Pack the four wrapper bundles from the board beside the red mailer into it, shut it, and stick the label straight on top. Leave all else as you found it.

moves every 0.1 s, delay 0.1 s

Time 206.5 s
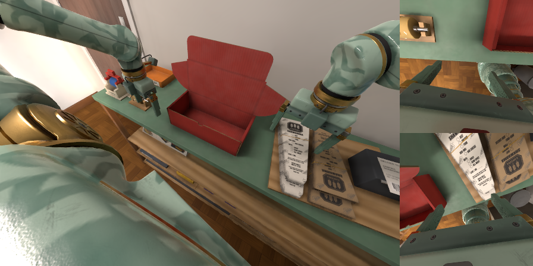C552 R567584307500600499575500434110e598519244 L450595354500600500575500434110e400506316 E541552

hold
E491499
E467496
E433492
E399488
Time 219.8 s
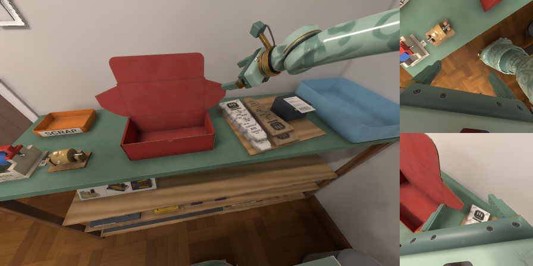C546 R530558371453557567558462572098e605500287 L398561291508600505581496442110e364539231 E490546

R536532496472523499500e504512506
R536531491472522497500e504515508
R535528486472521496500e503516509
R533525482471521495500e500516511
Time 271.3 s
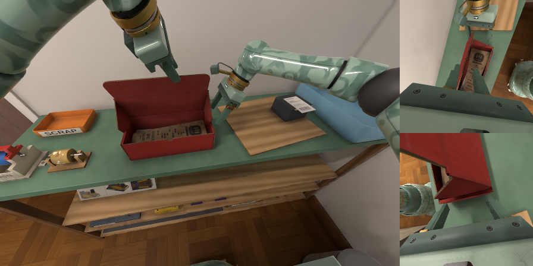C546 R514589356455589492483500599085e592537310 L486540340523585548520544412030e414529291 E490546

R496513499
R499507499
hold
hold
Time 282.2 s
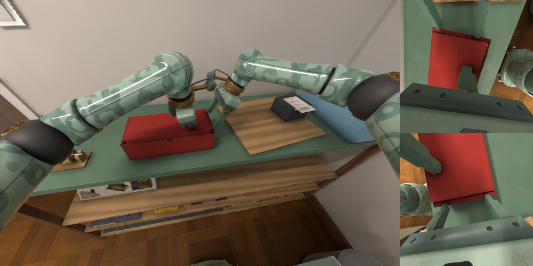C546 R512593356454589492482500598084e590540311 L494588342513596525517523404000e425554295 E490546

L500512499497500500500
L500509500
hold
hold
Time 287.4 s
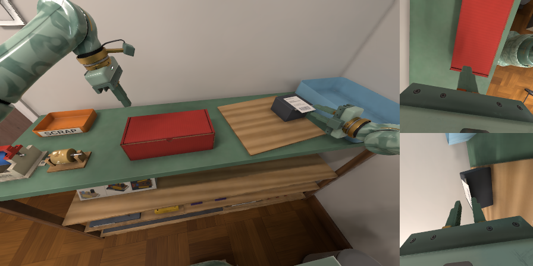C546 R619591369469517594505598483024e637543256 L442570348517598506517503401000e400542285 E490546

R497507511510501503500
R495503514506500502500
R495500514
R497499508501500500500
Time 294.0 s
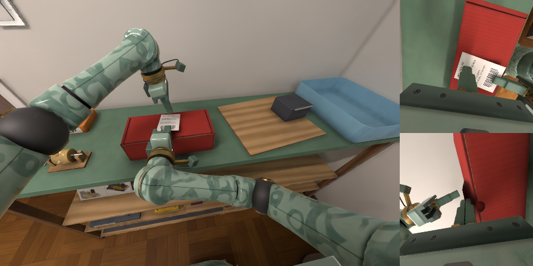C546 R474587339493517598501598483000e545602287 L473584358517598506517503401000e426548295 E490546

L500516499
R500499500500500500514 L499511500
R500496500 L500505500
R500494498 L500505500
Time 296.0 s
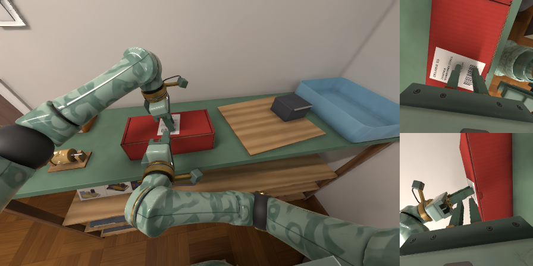C546 R476583325493518598501598483014e543607280 L475590344517598505517502401027e416555292 E490546

R500500500
L500506499496500500500
L500504500493500499500
L500504500495500499500
hold
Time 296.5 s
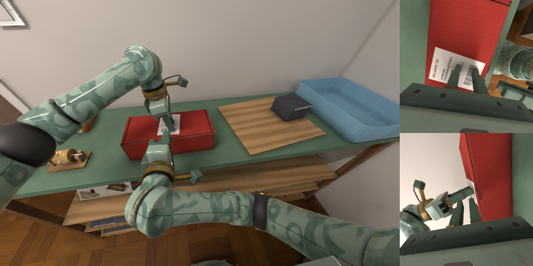C546 R476583325493518598501598483014e543607279 L475590344517599502517499401027e418554293 E490546

hold
R504491499500498500500 L500492499
R508481499500497500540 L499480499499500500540
R511475498500497500540 L493467499500500500540
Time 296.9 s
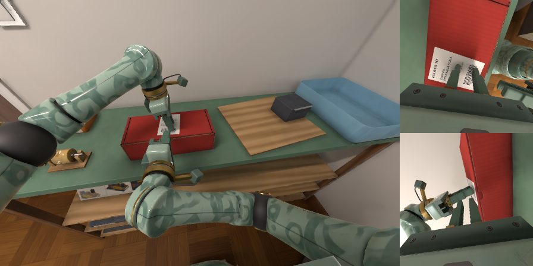C546 R476582325493518598501598482014e543607280 L475590344518598499517496402028e418553293 E490546

R512474497500497500540 L485464498501500500540
R511474497500497500540e499497504 L476467497502500500540
R511474498500497500540 L471472496502500500538
R512474498501497500523 L469475496502500501500
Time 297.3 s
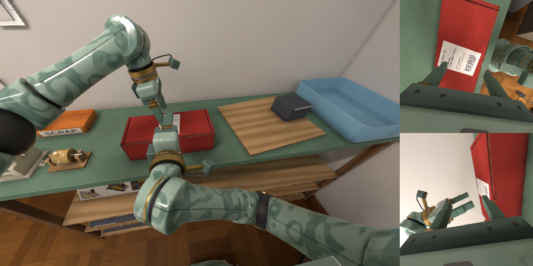C546 R481571324487518598502598482087e543606280 L469576343518598501517497402100e413544292 E490546

R512474498501497500500 L469475496502500501500
R510477498500498500500 L469476496502500501500
R507482498500499500500 L470477497502500501500
R504490499 L475481497
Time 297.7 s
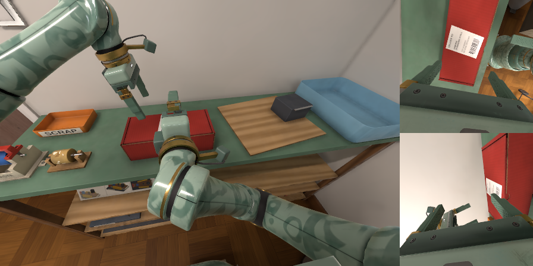C546 R486560324483518597503598483110e541605281 L456565342517598504517501401109e404537287 E490546

L483486498501500500500
L491493499
L497497499
hold
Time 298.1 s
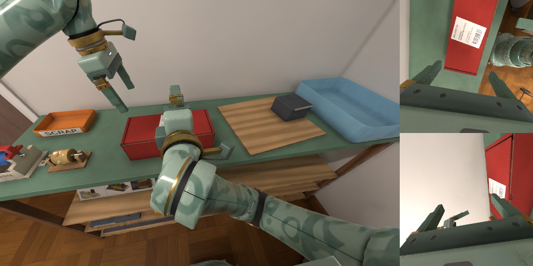C546 R487557324483518597503598483110e539605281 L448559341517598506517503402109e399534284 E490546

hold
hold
hold
hold
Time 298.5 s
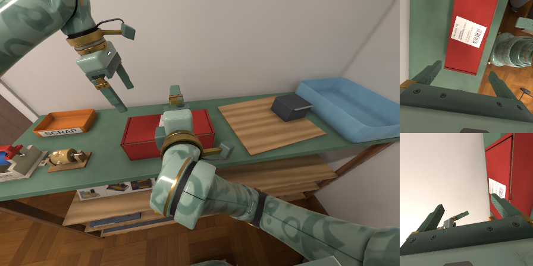C546 R487558324483517597503598483110e539605281 L448559341517598505517503402109e399534284 E490546

hold
L501500499
hold
hold
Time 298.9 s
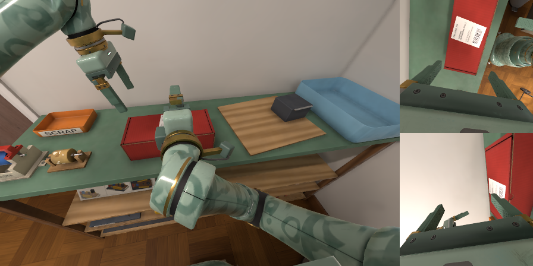C546 R487558324483517597503598483110e539605281 L448559341517598505517503402109e399534284 E490546

hold
hold
hold
hold
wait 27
done
